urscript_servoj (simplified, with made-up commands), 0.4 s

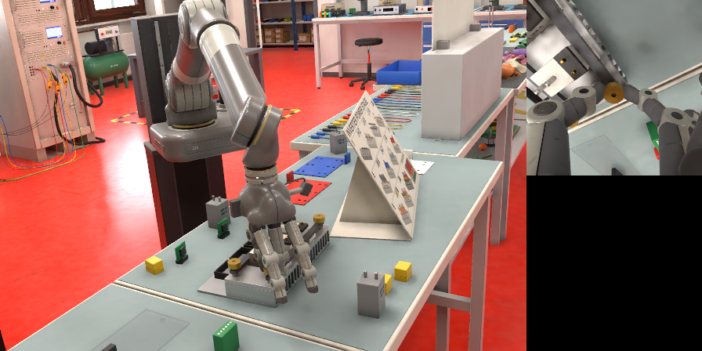R joints 7 53 0 66 -20 72 -27, 751 -81 79, 0 0 -100, 100 1 0, 19, tips 0 -23 175, 30 110 168, 0 20 177, -30 109 169. Torso joints 724. Base. Camera 1642 -448 606, -87 36 -34, 41 91 -8
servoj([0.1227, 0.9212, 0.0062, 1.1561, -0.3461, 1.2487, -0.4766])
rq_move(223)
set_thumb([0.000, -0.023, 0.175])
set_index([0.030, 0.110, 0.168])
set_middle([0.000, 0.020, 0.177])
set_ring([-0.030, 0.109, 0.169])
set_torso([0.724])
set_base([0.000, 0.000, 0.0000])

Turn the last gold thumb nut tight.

servoj([0.1184, 0.9205, -0.0013, 1.1545, -0.3404, 1.2516, -0.4368])
rq_move(216)
set_thumb([0.000, -0.025, 0.175])
set_index([0.030, 0.113, 0.165])
set_middle([0.000, 0.023, 0.178])
set_ring([-0.030, 0.113, 0.166])
set_base([0.000, 0.000, -0.0002])
